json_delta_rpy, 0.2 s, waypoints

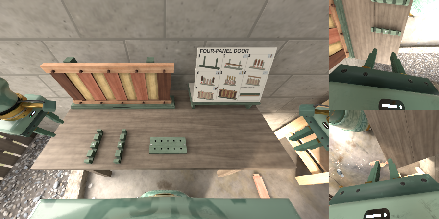R 286 -438 248, 0 0 -100, 98 -19 0, 24. L 340 388 256, 14 6 -99, -98 12 -13, 39. Base. Head 0 51. Camera 142 0 606, 62 0 -78, 0 -100 0

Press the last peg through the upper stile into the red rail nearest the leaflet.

{"right": {"position": {"x": 0.1, "y": 0.0, "z": 0.0}}, "left": {"position": {"x": -28.5, "y": 26.5, "z": -3.4}, "rotation": {"roll": -1.7, "pitch": 3.9, "yaw": 8.7}}, "base": {"forward": 0.2, "left": 0.0, "turn_left": 0.0}, "head": {"pan": -0.2, "tilt": -0.1}}
